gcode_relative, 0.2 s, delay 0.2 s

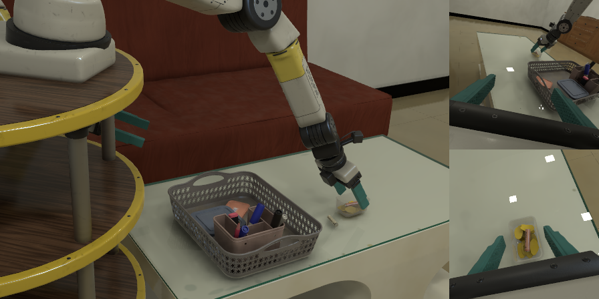R 583 -669 44, 41 -41 -82, -71 -71 0, 76. L 522 -105 171, 24 -91 -34, -97 -25 0, 110. Camera -765 -607 741, 89 19 -41, 23 -97 5

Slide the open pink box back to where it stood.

T1 G91 G1 X-13.5 Y13.7 Z34.6 A0.0 B0.1 C2.1 S109.8
T2 G91 G1 X0.0 Y-0.1 Z0.0
